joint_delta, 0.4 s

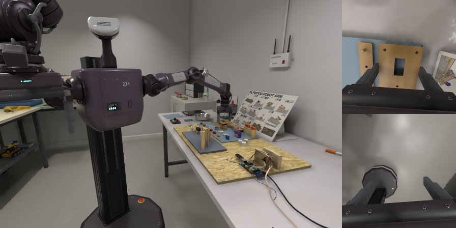R joints -12 139 27 106 -80 47 128, 425 -323 298, 0 0 -100, 0 -100 0, 110. L joints -30 104 -36 41 -43 55 36, 192 822 40, 0 0 -100, 50 87 0, 87. Torso joints 591. Base. Camera 847 -339 410, -72 66 -23, 68 73 -3

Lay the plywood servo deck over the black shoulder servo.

R501499499500500500499500 L635522431543419464445490 B500500500
